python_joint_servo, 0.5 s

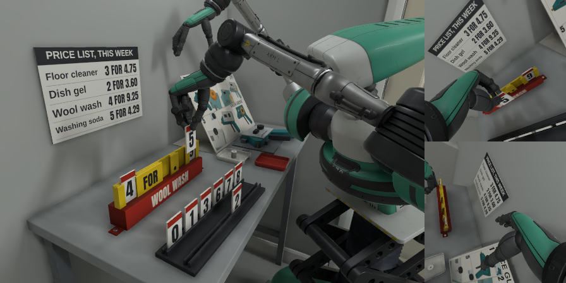R joints 27 122 38 90 117 -91 19, 475 -362 1146, 0 0 -100, 100 0 0, 96, tips 15 -12 123, 21 106 124, 4 106 125, -13 107 122, -28 104 102. L joints 136 22 -81 90 94 -71 28, 560 -80 997, 4 -4 -100, -70 71 -6, 0, tips 15 -40 124, 24 -54 125, 7 -54 125, -10 -42 56, -22 -42 51. Torso joints 75. Base. Camera 695 504 1178, -29 -89 -35, -95 30 2
right.servo_j([0.466, 2.133, 0.663, 1.568, 2.037, -1.588, 0.332])
right.gripper.move(0.096)
right.move_thumb(0.015, -0.012, 0.123)
right.move_index(0.021, 0.106, 0.124)
right.move_middle(0.004, 0.106, 0.125)
right.move_ring(-0.013, 0.107, 0.122)
right.move_little(-0.028, 0.104, 0.102)
left.servo_j([2.368, 0.384, -1.412, 1.574, 1.639, -1.237, 0.491])
left.gripper.move(0.000)
left.move_thumb(0.015, -0.040, 0.124)
left.move_index(0.024, -0.054, 0.125)
left.move_middle(0.007, -0.054, 0.125)
left.move_ring(-0.010, -0.042, 0.056)
left.move_little(-0.022, -0.042, 0.051)
torso.move(0.075)
base.move(0.000, 0.000, 0.000)

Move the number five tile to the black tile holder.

left.servo_j([2.391, 0.656, -1.357, 2.019, 1.683, -1.266, 0.652])
left.move_thumb(0.017, -0.054, 0.119)
left.move_index(0.022, -0.048, 0.122)
left.move_middle(0.006, -0.048, 0.122)
left.move_ring(-0.010, -0.043, 0.055)
left.move_little(-0.021, -0.042, 0.051)
